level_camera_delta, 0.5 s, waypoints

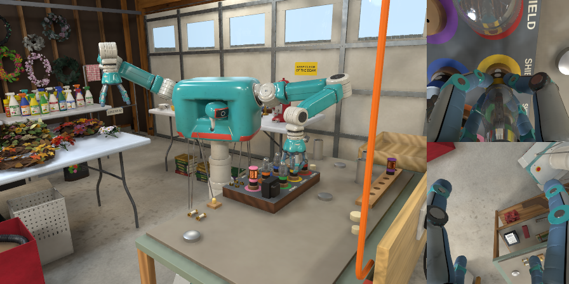R -437 182 1361, 0 100 0, 93 0 -38, 126, tips 0 -73 123, 72 0 123, 0 72 123, -72 0 123. L 302 449 1167, -1 100 -1, 100 1 -2, 24, tips 0 18 122, 17 0 122, 0 -19 123, -21 0 123. Base. Camera 546, -1 27 96, 100 4 0

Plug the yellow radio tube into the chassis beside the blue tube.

R500500500500500500500t500500500i500500500m500500500r500500500 L501520500499500500484t500466474i459500461m500545458r544500460 B500500500
